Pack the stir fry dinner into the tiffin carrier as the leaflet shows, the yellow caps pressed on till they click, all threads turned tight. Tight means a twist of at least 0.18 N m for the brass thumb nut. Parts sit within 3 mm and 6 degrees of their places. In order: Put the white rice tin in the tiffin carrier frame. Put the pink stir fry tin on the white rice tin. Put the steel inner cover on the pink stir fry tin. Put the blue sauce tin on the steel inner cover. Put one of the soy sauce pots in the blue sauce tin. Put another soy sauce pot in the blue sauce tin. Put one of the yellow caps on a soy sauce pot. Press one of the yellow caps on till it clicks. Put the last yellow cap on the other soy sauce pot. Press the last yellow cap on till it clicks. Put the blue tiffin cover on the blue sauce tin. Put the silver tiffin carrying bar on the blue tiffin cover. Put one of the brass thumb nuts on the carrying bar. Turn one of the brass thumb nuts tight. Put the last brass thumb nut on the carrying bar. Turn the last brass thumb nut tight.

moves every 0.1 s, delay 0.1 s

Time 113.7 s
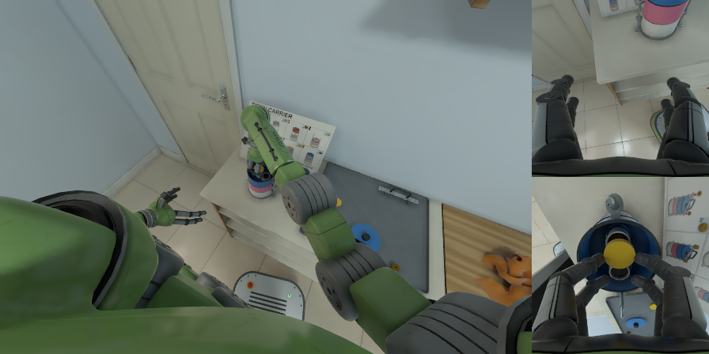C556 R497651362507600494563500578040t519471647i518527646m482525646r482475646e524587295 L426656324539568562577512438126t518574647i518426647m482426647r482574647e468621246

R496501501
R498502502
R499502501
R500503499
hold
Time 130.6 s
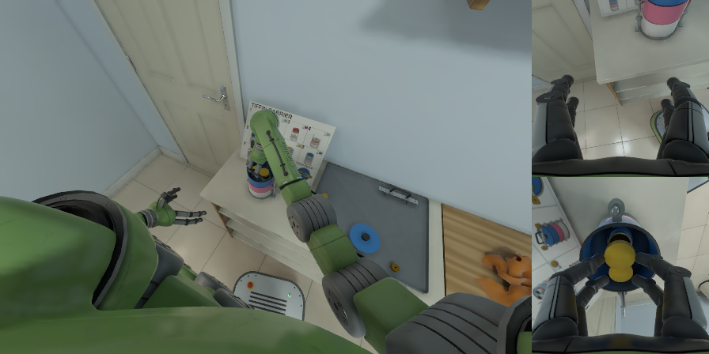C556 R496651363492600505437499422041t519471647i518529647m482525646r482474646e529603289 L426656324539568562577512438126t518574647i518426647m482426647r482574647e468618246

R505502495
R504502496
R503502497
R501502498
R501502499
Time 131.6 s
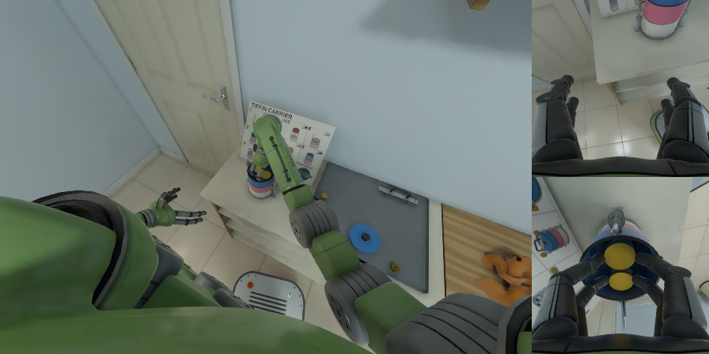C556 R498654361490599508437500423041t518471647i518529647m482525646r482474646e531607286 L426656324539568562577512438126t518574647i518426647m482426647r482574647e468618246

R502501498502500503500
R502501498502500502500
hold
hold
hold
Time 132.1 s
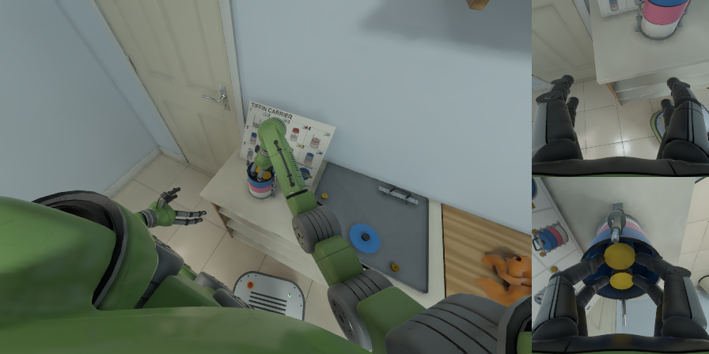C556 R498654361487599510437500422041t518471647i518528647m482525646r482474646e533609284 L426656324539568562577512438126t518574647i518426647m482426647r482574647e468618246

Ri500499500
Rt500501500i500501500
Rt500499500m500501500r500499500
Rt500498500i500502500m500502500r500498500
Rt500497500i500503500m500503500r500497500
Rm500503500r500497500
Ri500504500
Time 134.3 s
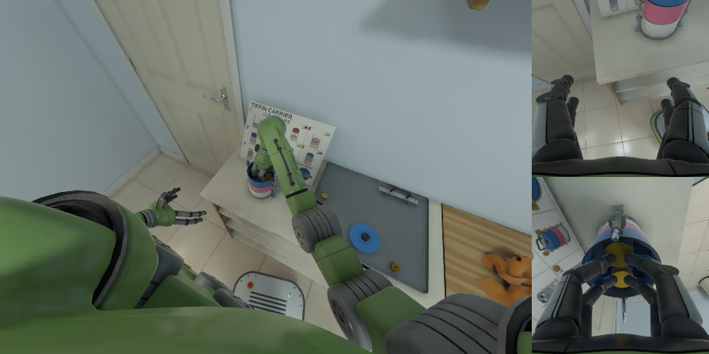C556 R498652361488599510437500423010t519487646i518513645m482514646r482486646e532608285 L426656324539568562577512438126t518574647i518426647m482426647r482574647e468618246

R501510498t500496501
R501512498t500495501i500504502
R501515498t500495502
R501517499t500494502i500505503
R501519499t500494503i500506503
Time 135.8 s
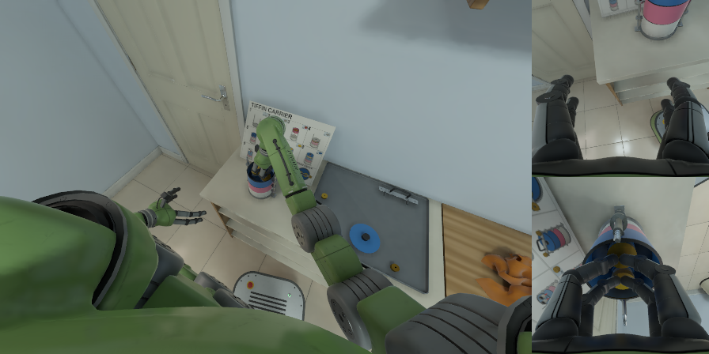C556 R498650361489599510437500422003t518489645i518508644m482508644r482492644e532607285 L426656324539568562577512438126t518574647i518426647m482426647r482574647e468618246

R500454498t500490502i500513503m500513502r500487502
R501458498t500489501i500513502m500513502r500487502
R502467498
R501476499t500497500
R500486499
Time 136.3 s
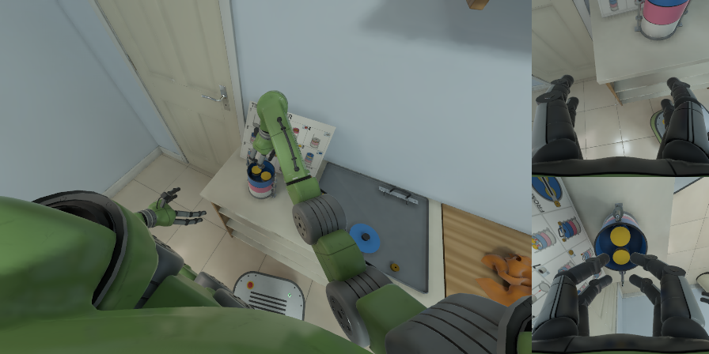C556 R498631361488599510437500423029t518477646i518522646m482522646r482478646e531598287 L426656324539568562577512438126t518574647i518426647m482426647r482574647e468618247

hold
R501498499
R501499499
hold
hold
B498497504
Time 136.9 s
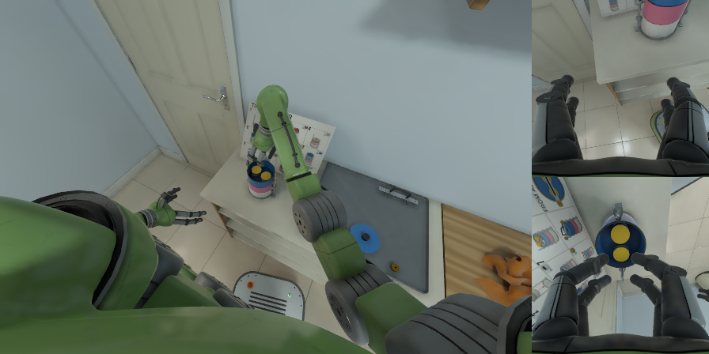C556 R498629361488599510437500423030t518477647i518523646m482522647r482478647e531595287 L426656324539568562577512438126t518574647i518426647m482426647r482574647e468618246

B493487514
B485474528
B479462541
B474454550
B473450554
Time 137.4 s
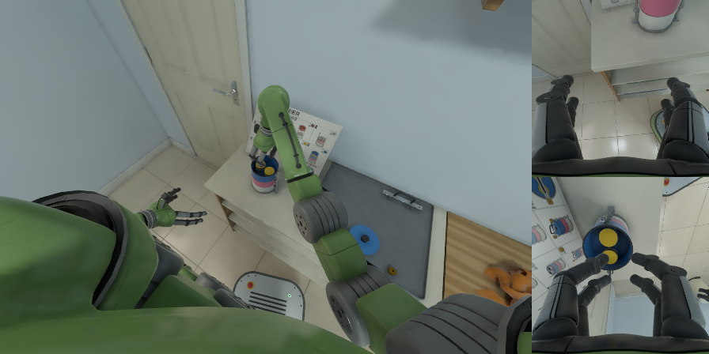C556 R499629360488599510437500423030t518477647i518523646m482522647r482478647e533595286 L427656323539568562577512438126t518574647i518426647m482426647r482574647e470617245

B474452552
B478458545
B483469534
B490483520
hold
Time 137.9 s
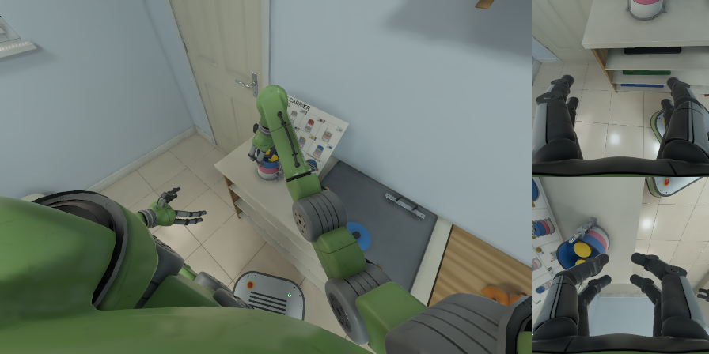C555 R498628362488599510437500423030t518477647i518523646m482523647r482478647e529595290 L425656325538568562577513438126t518574647i518426647m482426647r482574647e465618249

hold
hold
hold
hold
hold
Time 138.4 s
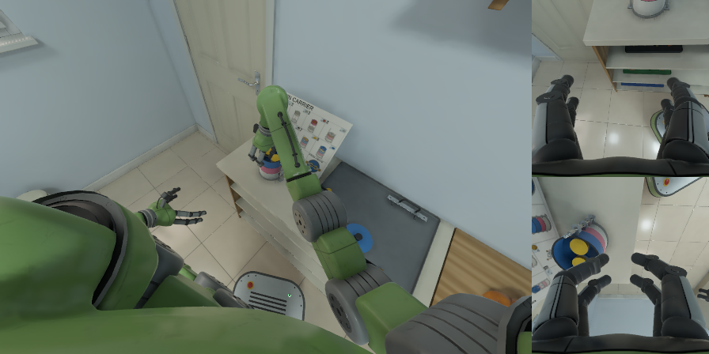C556 R499629361488599510437500423030t518477647i518523646m482523647r482478647e532595287 L426657324539568562577512438126t518574647i518426647m482426647r482574647e469618246

hold
hold
hold
hold
R514505498500510499500t500495500i500505500m500506500r500494500
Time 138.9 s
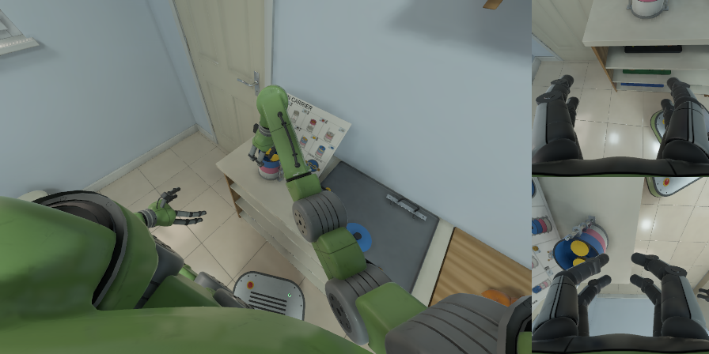C556 R498629361488599510437500423030t518477647i518523646m482523647r482478647e531595287 L426656324539568562577512438126t518574647i518426647m482426647r482574647e468618246

R529511496500521498500t500492500i500508500m500509500r500491500
R538515494501528499500
R541516492504530500500m500504500r500496500
R541517489506531502500
R541518486508530503500
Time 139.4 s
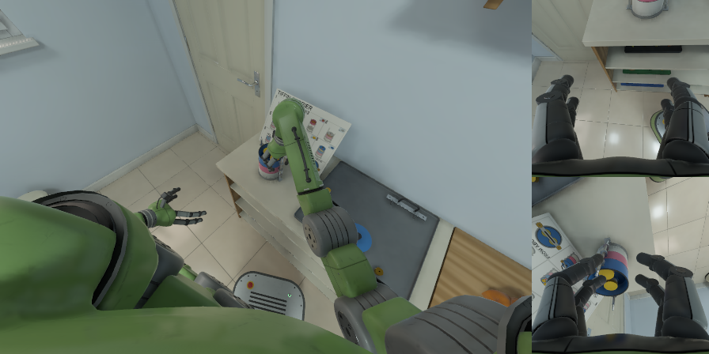C556 R515636359494598518410503457046t518469647i518531646m482531647r482469647e537601281 L425656324539568562577512438126t518574647i518426647m482426647r482574647e468618246

R541517484509529505500
R541517482509529508500
R542518479508530509500
R543518477506530509500e515522461 Le500499500
R543518474502530508500e512516464
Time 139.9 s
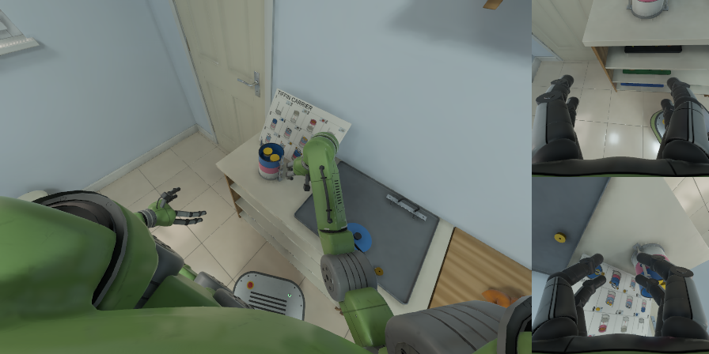C556 R540646349497593536402490517046t518469647i518531646m482531647r482469647e549618256 L425656324539568562577513438126t518574647i518426647m482426647r482574647e468617247

R543519472499531507500e509509468
R542518470496531503500e506505474
R541518468493531500500
R539516467492531497500
R539515466491530494500
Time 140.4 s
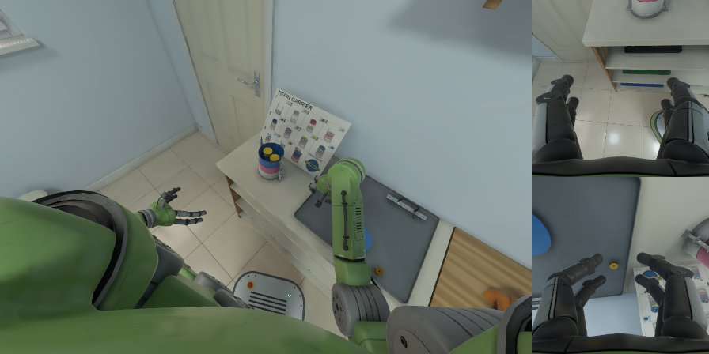C556 R563656333511595528429488569046t518469647i518531646m482531647r482469647e552620242 L425656324539568562577512438126t518574647i518426647m482426647r482574647e468617247

R539516464492530492500
R537516463493529490500
R536516461496528490500
R535515461499526490500
R531513464501523492500
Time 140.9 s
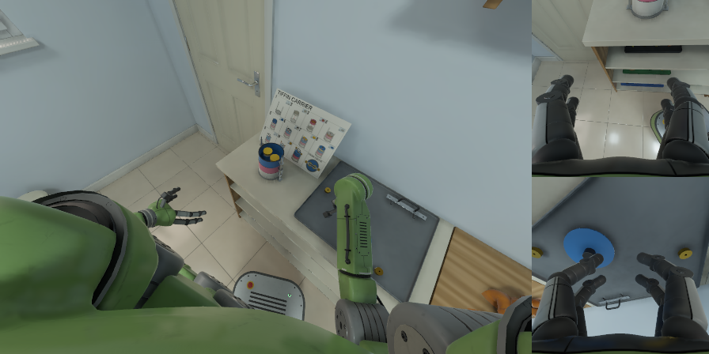C556 R582664314533594508470502595046t518469647i518531646m482531647r482469647e552620235 L425656324539568562577512438126t518574647i518426647m482426647r482574647e468617247

R525511470502518494500
R518507478502512495500
R511505486502508497500
R505502493
R502501498500501499500
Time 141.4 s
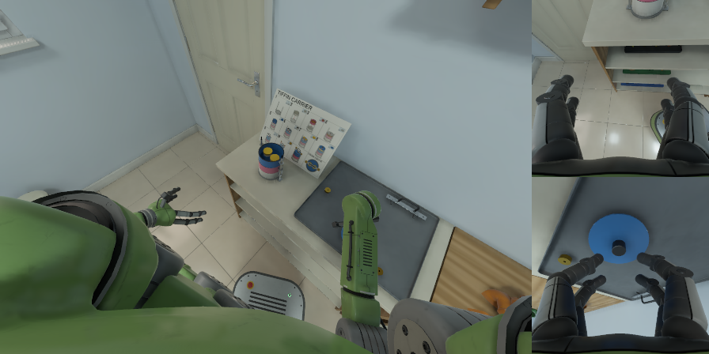C555 R593668302542591502496500600046t518469647i518531646m482531647r482469647e550622226 L425656324539568562577513438126t518574647i518426647m482426647r482574647e468617247

R500500500
hold
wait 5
R499500500
hold
hold
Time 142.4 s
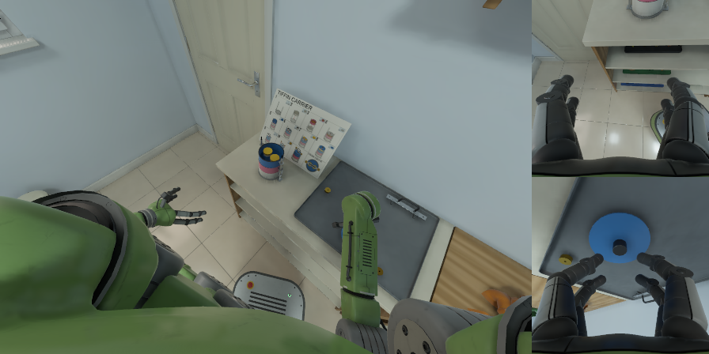C555 R592668302542591502496500600046t518469647i518531646m482531647r482469647e550622226 L425656324539568562577513438126t518574647i518426647m482426647r482574647e468617247

hold
R505509499e499498499 Le500495500
R510518499
R510520500
R509518500
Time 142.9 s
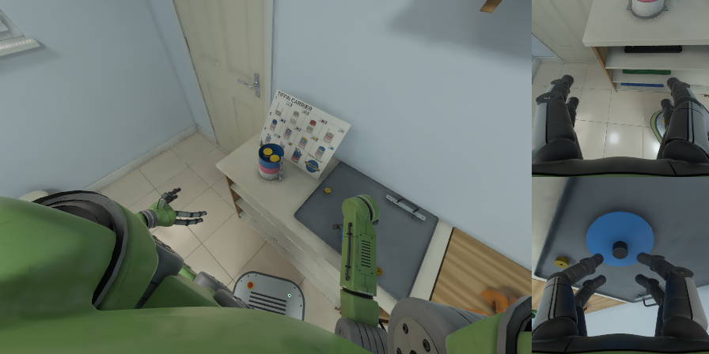C555 R595675302542591501496500600046t518469647i518531646m482531647r482469647e550623226 L425657324539568562577512438126t518574647i518426647m482426647r482574647e468617247

R507514500
R505511500
R504509499
R503507499
R502503500
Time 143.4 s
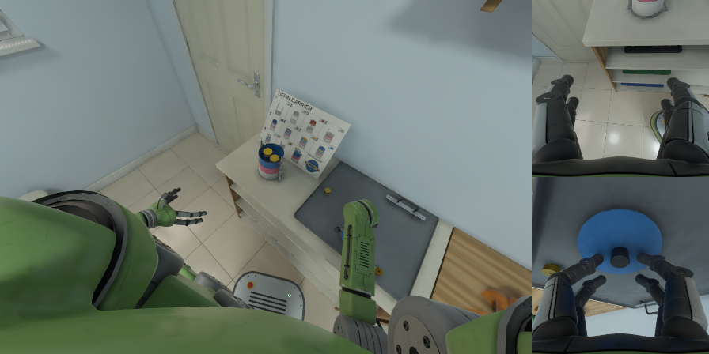C555 R598682302542591502496500600046t518469647i518531646m482531647r482469647e550625227 L425657324539568562577513438126t518574647i518426647m482426647r482574647e468617247

hold
R500501499
Rt500503500i500498501m500497500r500503500
Rt500508500i500492500m500492500r500508500
Rt500512500i500489500m500488500r500512500
Rt500505500i500495500m500496500r500504500
Rt500507498i500489497m500489497r500511497
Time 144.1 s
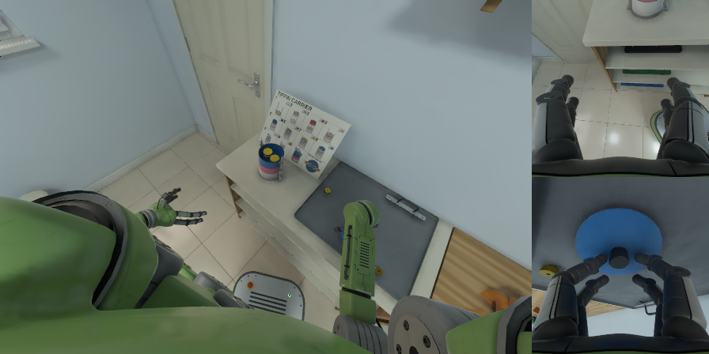C555 R599682302542591502496500600030t518478647i518524646m482522647r482478647e550625227 L425657324539568562577513438126t518574647i518426647m482426647r482574647e468617247

Rt500512495i500482494m500482493r500518493
Rt500516494i500477491m500477491r500523491
Rt500512496i500483494m500488495r500512495
Rt500509498i500489497m500500501r500499501
Rt500507498i500491498m500504502r500496502
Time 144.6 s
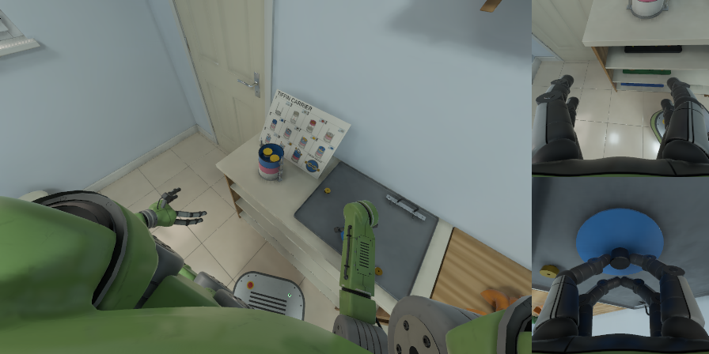C555 R599682302542591502496500600023t518481646i518520646m482508642r482492642e550625227 L426657324539568562577513438126t518574647i518426647m482426647r482574647e468617247

Rt500508498i500490498m500502502r500498502
Rt500510497i500487496m500498500r500502500
Rt500511496i500484494m500495498r500505498
R501498500t500513495i500482493m500493497r500507497
R501487500t500515495i500481493m500493497r500508497
R500474501t500509498i500488497m500500501r500500501
R496470506500499500500t500506498i500492498m500505502r500495502
R492472513500498501500t500505498i500493498m500505502r500495502
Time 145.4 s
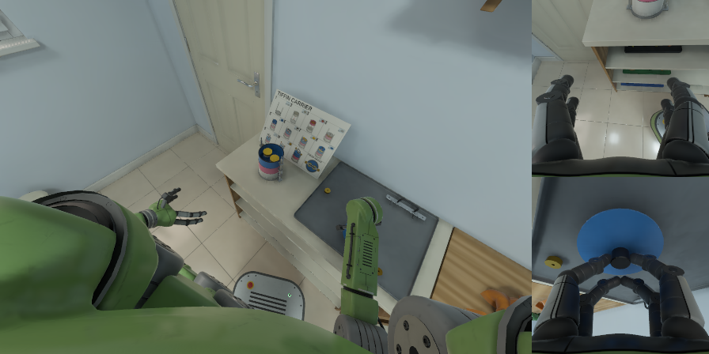C555 R598673303542591502495500600023t518481647i518520646m482508643r482492643e550623228 L425657324539568562577513438126t518574647i518426647m482426647r482574647e468617247

R486475524500496501500i500493498r500495501
R481479533499495501500t500504499i500494498m500503501r500497501
R477480539499494502500t500505499i500493498
R475479542499493502500t500507498i500490497m500498499r500502499
R474477541499492502500t500508498i500489497m500496499r500504499
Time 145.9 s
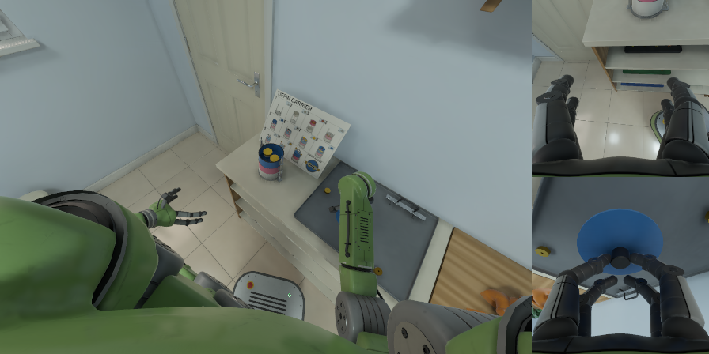C556 R587661321540592505485501599023t518481647i518520646m482512644r482488644e553619243 L425657324539568562577513438126t518574647i518426647m482426647r482574647e468617247

R473477540500492502500t500507498i500490497m500498499r500503499
R472477540500492502500t500506498i500491497m500501500r500500501
R472476539500492502500t500505498i500493498m500503501r500497501
R471475538500492502500t500504499i500495499m500504502r500495502
R471475537500492501500t500503499i500496499m500505502r500495501
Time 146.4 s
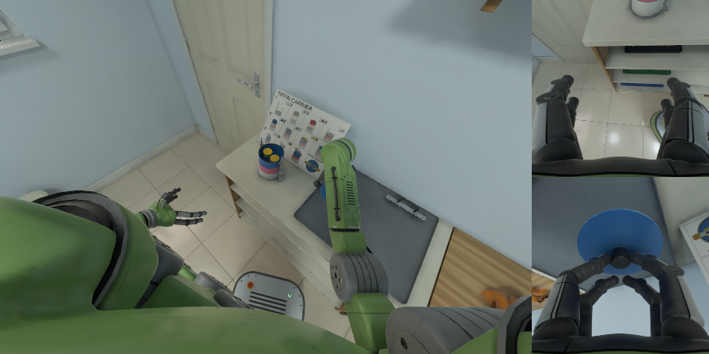C556 R572649343536593509470502596024t518481647i518520647m482512644r482488645e551611263 L425657324539568562577513438126t518574647i518426647m482426647r482574647e468617246

R470475537500492501500t500502499i500496499r500496501
R470475536501491502500i500497499m500503501r500497501
R469474534501491502500t500503499i500496499m500501500r500499500
R468474533501491502500t500506498i500492497m500496498r500504498
R467474533501491501500t500509497i500488496m500492497r500508497e486480531 Le500499500
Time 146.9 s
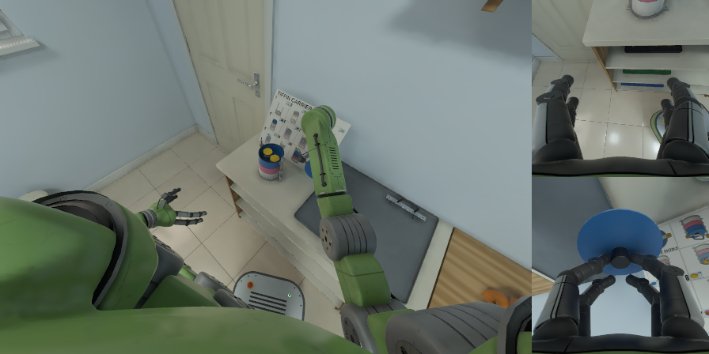C556 R555636363533594514456502590024t518480647i518520647m482515645r482485645e545599281 L425657324539568562577513438126t518574647i518426647m482426647r482574647e468617246

R466475533501490501500i500487495m500492497r500508497e485479530
R464479532501489501500t500509497e484478528
R462483532501489501500t500508498i500489497m500499500r500501500e483479527 Le500499500
R460489530501488501500t500506498i500491497m500502501r500498501
R458494529501488502500t500505498i500493498m500504502r500496502
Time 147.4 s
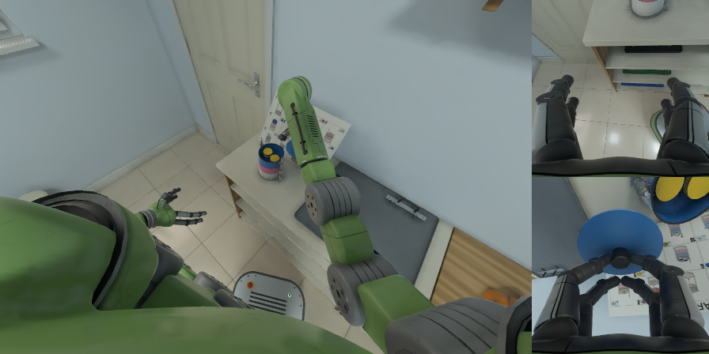C556 R535626381528594520439502579023t518481647i518520646m482508643r482492643e536586296 L426657324539568562577512438126t518574647i518426647m482426647r482574647e468616246

R458499526501488501500t500504499i500494499m500505502r500495502
R460503522502488501500t500503499i500496499m500505502r500495502
R465514516502489501500i500496499m500505501r500495501
R472525512502491501500t500502499i500497499r500496501
R483532507
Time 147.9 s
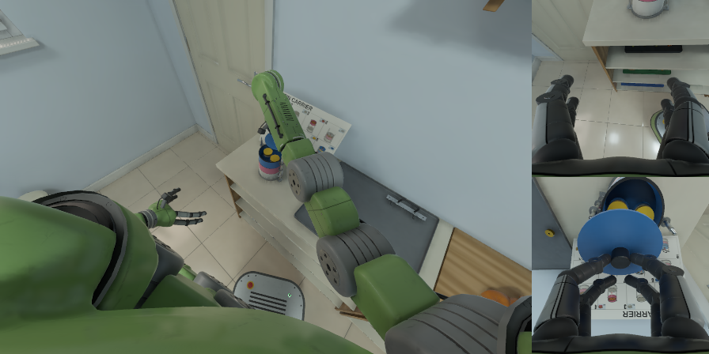C556 R516629392524594524426501567024t518481647i518520647m482514645r482485645e528579304 L426657324539568562577512438126t518574647i518426647m482426647r482574647e468616246

R492534503502497500500t500505499i500493498m500498500r500502500
R497529500t500508498i500488496m500492498r500508498
R500520499t500511496i500484494m500489496r500511496
R502509499t500508497i500487496m500494498r500506498
R502503499t500506498i500491497m500501500r500499500
